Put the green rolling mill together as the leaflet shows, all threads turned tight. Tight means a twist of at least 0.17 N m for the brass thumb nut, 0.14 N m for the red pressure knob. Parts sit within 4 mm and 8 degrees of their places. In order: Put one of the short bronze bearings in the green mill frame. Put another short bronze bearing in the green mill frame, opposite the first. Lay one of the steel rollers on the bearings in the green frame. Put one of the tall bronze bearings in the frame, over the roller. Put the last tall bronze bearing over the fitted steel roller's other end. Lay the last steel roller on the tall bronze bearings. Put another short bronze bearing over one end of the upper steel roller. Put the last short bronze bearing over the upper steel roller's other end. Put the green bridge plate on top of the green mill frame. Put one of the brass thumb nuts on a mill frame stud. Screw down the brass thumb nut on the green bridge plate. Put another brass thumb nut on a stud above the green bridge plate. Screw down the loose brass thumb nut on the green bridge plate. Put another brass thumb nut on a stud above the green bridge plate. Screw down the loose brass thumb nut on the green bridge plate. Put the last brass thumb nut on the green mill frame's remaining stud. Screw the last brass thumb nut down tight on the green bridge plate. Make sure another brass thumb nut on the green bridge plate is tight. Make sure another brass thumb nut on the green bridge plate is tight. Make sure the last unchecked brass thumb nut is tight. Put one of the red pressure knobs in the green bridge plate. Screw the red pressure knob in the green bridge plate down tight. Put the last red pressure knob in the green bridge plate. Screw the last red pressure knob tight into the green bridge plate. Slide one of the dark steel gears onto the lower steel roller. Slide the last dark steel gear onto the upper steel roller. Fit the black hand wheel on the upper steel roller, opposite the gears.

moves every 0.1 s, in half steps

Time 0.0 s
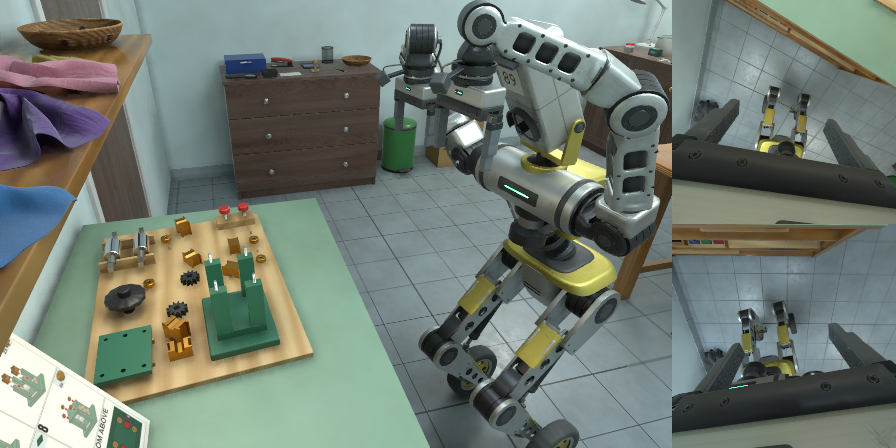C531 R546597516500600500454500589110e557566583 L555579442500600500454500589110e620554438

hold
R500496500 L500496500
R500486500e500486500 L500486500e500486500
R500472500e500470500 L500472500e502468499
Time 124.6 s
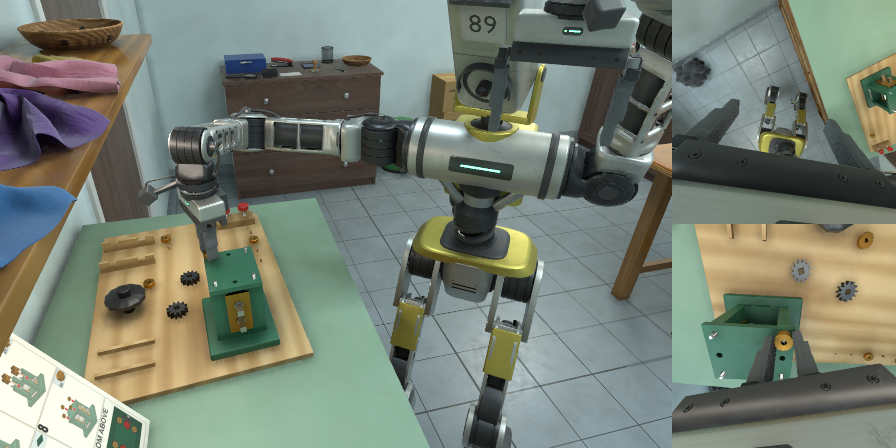C531 R439625435500600500451500587024e451589504 L561547381500600500409500541110e616521419

R498502501500604500500
R498502501500606500500
R498502501500606500500
R498502501500606500500e501494502 Le500502500
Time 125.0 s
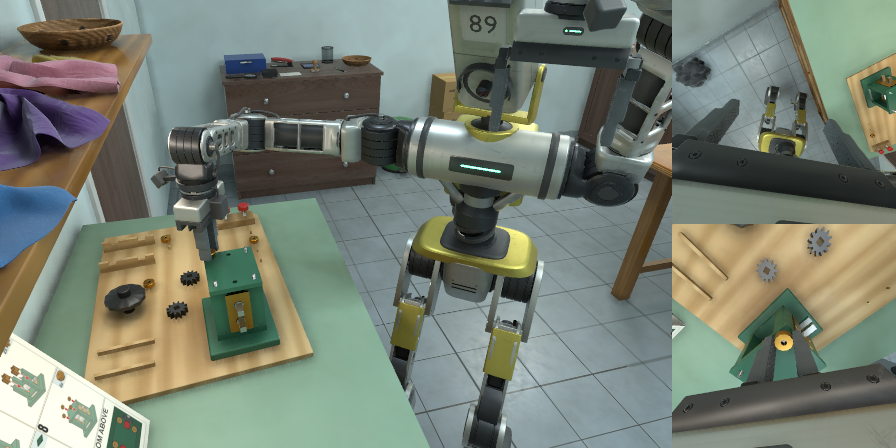C531 R439625435500600500529500596024e451589504 L561547381500600500409500541110e616521419

R498502501500606500500
R498502501501606502500
R498502501501606502500
R498502501500606500500
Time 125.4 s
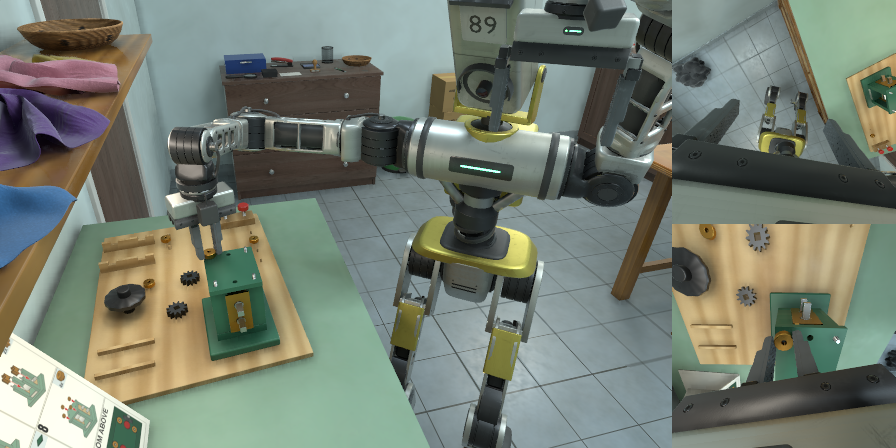C531 R439625435500600500589500545024e451589504 L561547381500600500409500541110e616521419

R499502503500606500500
R499502503500604500500
R499502503501604502500
R499502503501606502500
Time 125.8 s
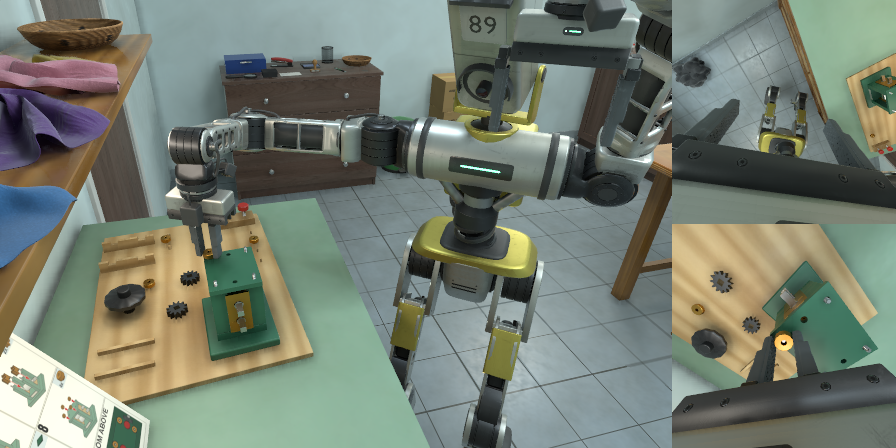C531 R439625435500600500594500467024e451589504 L561547381500600500409500541110e616521419

R501500502500606500500e500494500
R501500502500606500500 Le498500504
R501502502500606500500e502498499
R501500502502606499500
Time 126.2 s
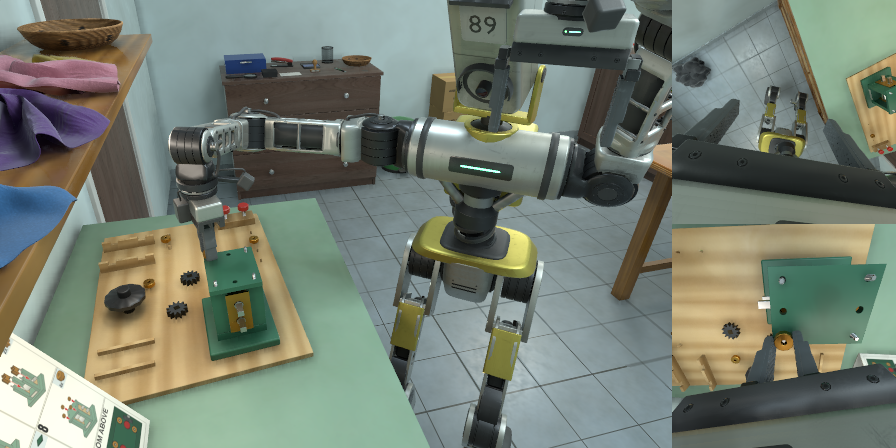C531 R439625435500600500541500409024e451589504 L561547381500600500409500541110e615521419

R501500502502604499500
R501500502500604500500
R501500502500606500500
R501500502500598500500
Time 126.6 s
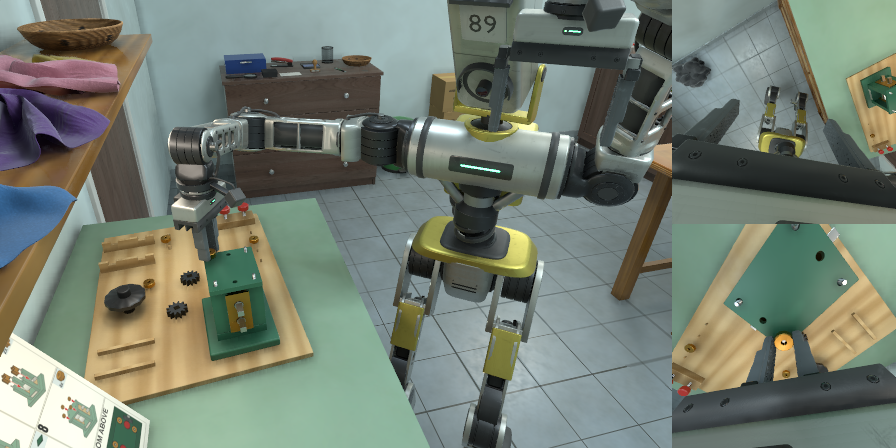C531 R439625435500600500462500407024e451589504 L561547381500600500409500541110e615521419

R500502500500582500500
R500500500500574500500
R500500500500572500500
R500500500500570500500
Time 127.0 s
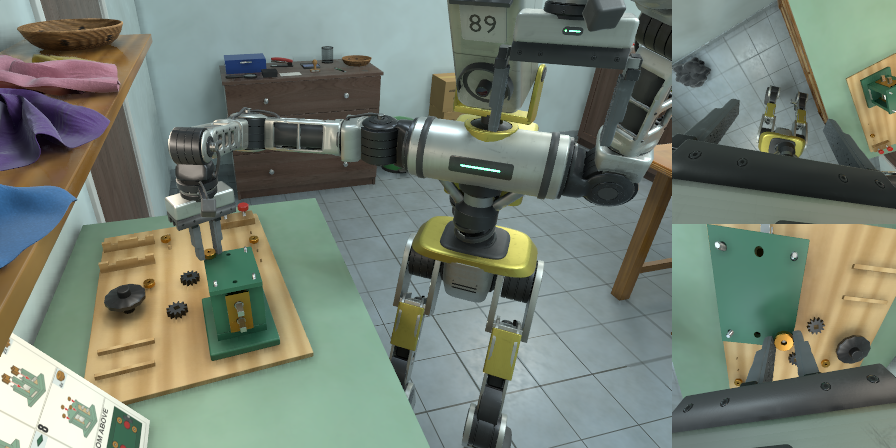C531 R439625435500600500421500439025e451589504 L561547381500600500409500541110e615521419

R500500500500570500500e501494502 Le500502500
R500500500500554500500
R500500500500526500500
hold
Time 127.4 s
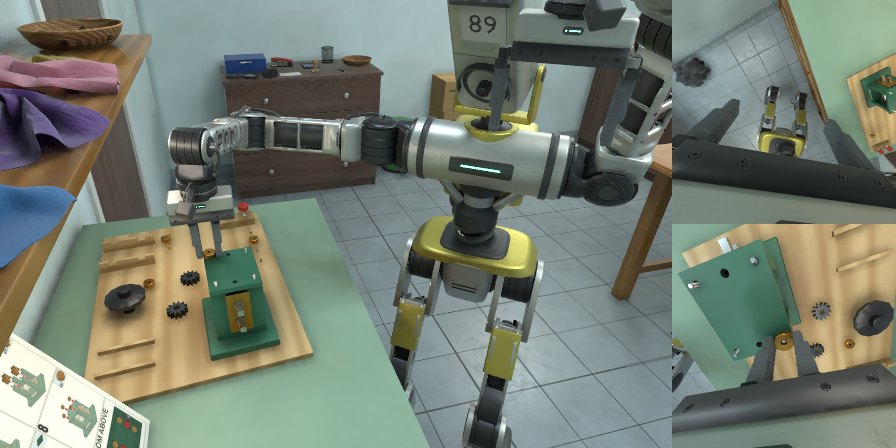C531 R439625435500600500403500477024e451588504 L561547381500600500409500541110e615521419

hold
R500500500500502500510
R500500500500502500508
hold
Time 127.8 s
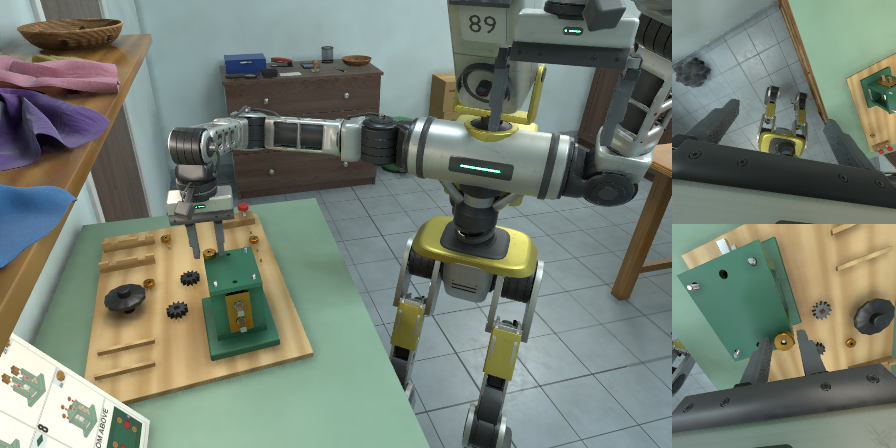C531 R439625435500600500402500479034e451588504 L561547381500600500409500541110e615521419

hold
R500500500500494500500
R500500500500470500500
R500500500500446500500
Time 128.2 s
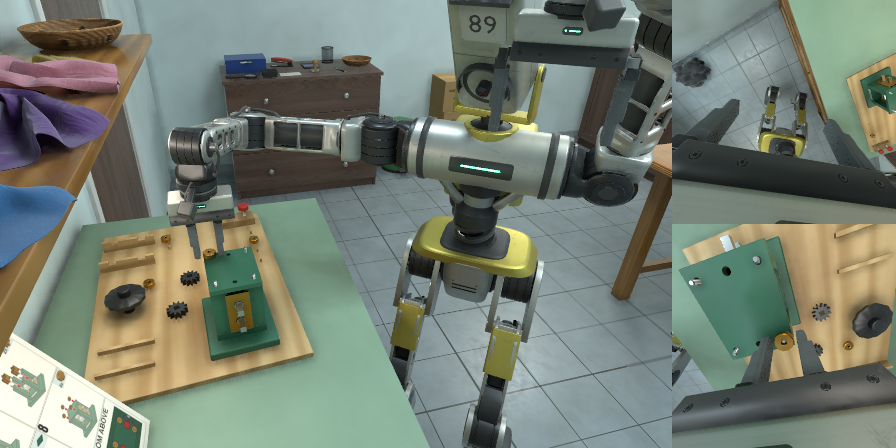C531 R439625435500600500405500470032e451588504 L561547381500600500409500541110e615521419

R500500500500434500500
R500500500500436500500
R500500500500462500500
R500500500500488500500
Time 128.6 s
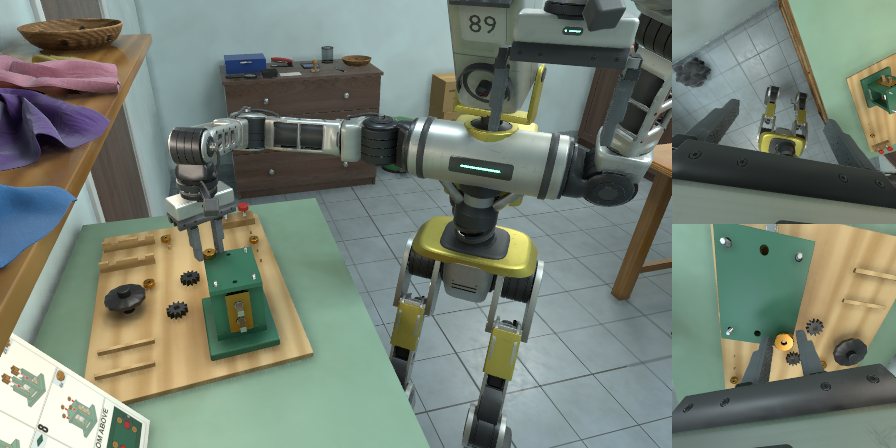C531 R439625435500600500424500434032e451589504 L561547381500600500409500541110e615521419

hold
R500500500500500500468
hold
hold
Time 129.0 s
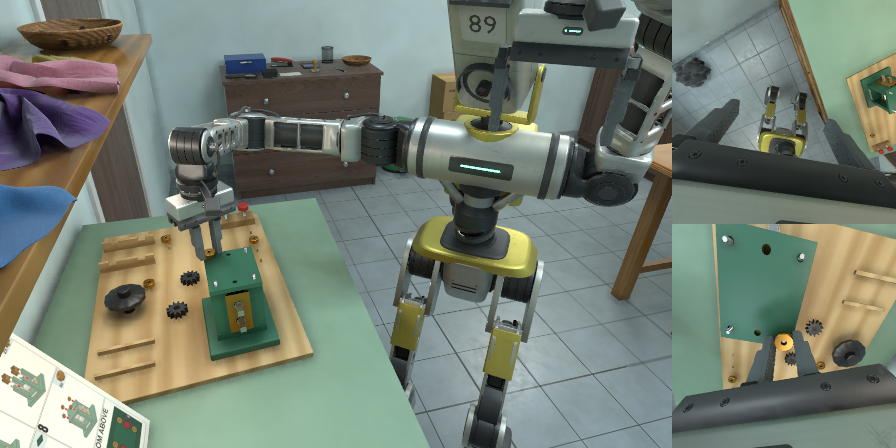C531 R439625435500600500426500433024e451589504 L561547381500600500409500541110e615521419

hold
R500500500500502500500
R500500500500516500500
R500500500500530500500
R500500500500538500500
